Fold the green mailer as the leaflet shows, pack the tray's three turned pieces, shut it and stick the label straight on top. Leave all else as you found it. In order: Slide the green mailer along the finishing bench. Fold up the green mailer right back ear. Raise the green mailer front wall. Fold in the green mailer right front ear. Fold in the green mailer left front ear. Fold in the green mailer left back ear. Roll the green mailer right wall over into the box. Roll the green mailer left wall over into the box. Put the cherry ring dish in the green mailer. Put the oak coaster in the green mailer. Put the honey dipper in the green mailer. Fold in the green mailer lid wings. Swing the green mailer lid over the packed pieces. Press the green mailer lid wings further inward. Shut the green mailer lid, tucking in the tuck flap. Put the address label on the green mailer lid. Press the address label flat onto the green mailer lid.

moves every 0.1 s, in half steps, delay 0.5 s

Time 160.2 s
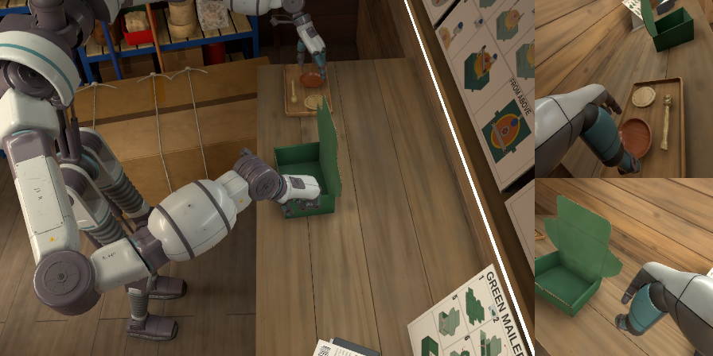C546 R506777479495599517596500527012t521535653i523581654m508554593e389732397 L523811673500600500435500576069t521503653i521381655m509446593e400735708

hold
hold
hold
hold
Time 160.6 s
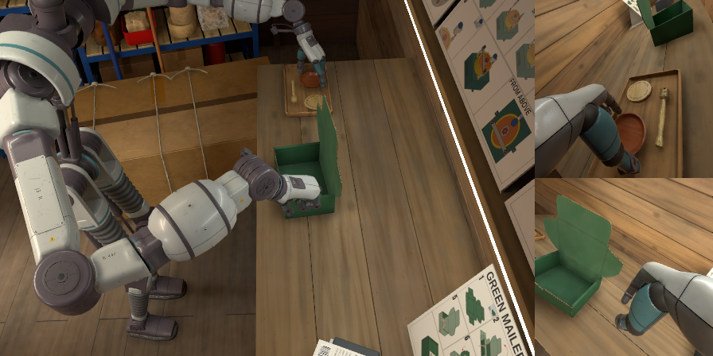C546 R506776479495599517596500527012t521535653i523581654m508554593e389732397 L523816673500600500435500576069t521503653i521381655m509446593e401738706

Lt500496500i500504500
Lt500495500i500505500
Lt500495500i500505500
Lt500495500i500505500
Lt500498500i500502500
Lt500493501i500506501m500500497
Lt501489501i501511501m500501496
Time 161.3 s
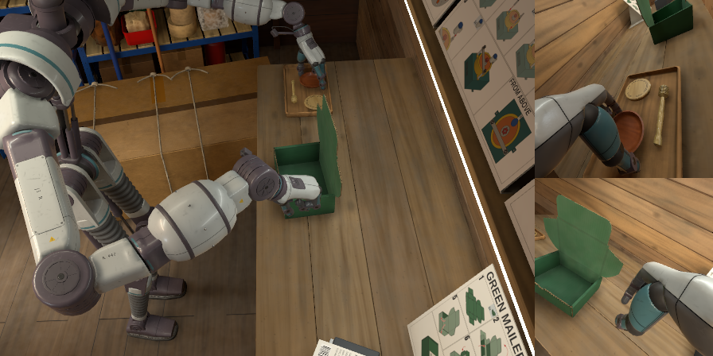C546 R506776479495599517596500527012t521535653i523581654m508554593e389732397 L523818673500600500435500576064t521499653i521385655m509446593e401739706

Lt501488501i501512501m500501496
Lt500488501i501513501m500500496
Lm500500496
Lt500488500m500500496
Lt500487500m500500496
hold
